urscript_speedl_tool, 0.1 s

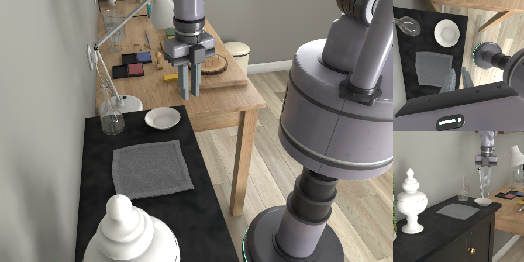R -17 424 668, -1 100 1, 85 0 53, 19. Camera 1498, 0 64 77, 100 0 0

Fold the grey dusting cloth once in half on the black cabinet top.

speedl(in_tool([-0.228, -0.001, 0.070, 0.01, 0.01, 0.53]), a=5)
rq_move(210)
